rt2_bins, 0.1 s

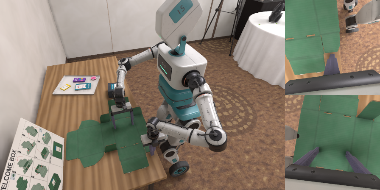R 448 62 17, 0 20 -98, 100 -1 0, 115. L 334 328 17, 1 3 -100, -100 1 -1, 0. Base. Camera 559 839 953, -23 -73 -65, -95 31 0

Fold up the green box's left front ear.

0 128 128 128 128 128 128 26 128 128 126 128 128 128 255 128 128 128
